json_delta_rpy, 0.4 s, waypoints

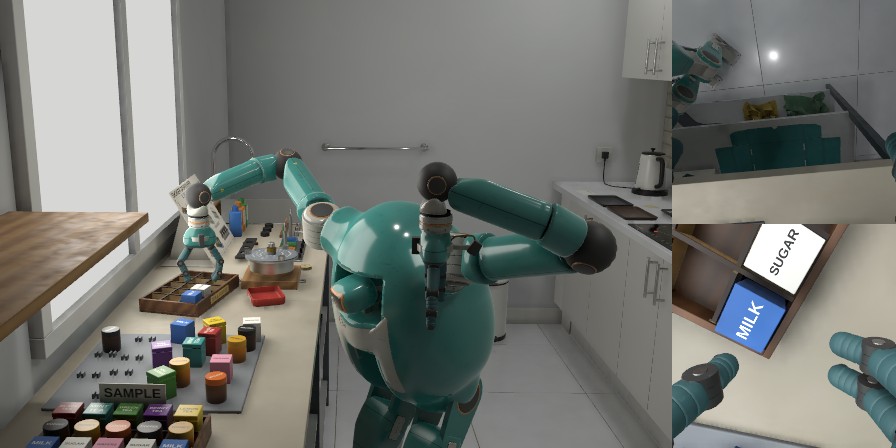R 264 -541 113, -1 -1 -100, -93 38 0, 57, tips 0 -38 145, 12 37 147, -12 36 147. L 267 359 272, -1 0 -100, 76 65 0, 126, tips 0 75 145, 12 -74 147, -12 -74 147. Base. Camera 1205 1229 722, -61 -76 -23, -78 63 0

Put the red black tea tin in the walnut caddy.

{"right": {"position": {"x": 41.8, "y": 85.3, "z": -0.8}, "rotation": {"roll": 0.6, "pitch": 0.1, "yaw": 46.6}, "grip": 0.46, "thumb": {"thumb_x": 0.0, "thumb_y": -0.5, "thumb_z": 0.0}, "index": {"index_x": 0.0, "index_y": -0.2, "index_z": 0.0}, "middle": {"middle_x": 0.0, "middle_y": 0.4, "middle_z": 0.0}}, "left": {"position": {"x": -0.1, "y": 0.3, "z": 0.7}, "rotation": {"roll": 0.0, "pitch": -0.1, "yaw": 0.0}}, "base": {"forward": 0.1, "left": 0.2, "turn_left": 0.0}}
